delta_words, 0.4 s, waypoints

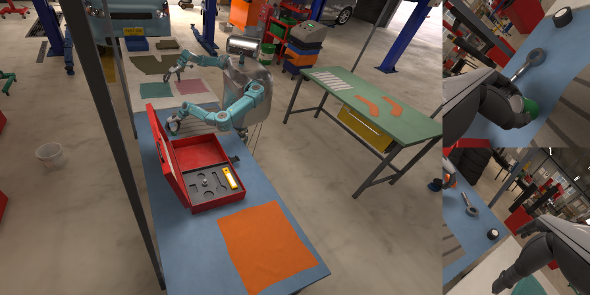R -301 812 1563, -14 98 -11, -79 -18 -59, 96, tips 15 -12 123, 21 106 124, 4 106 125. L -244 976 1185, 0 100 0, 99 0 11, 35, tips 15 -20 124, 21 -68 125, 4 -70 125. Base. Camera 1030, 6 68 73, 100 -9 0

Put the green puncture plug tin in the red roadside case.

R tipaway 0t500500500i500500500m500500500 L right 10 up 56 near 18 close 15t502480496i499514497m500507498
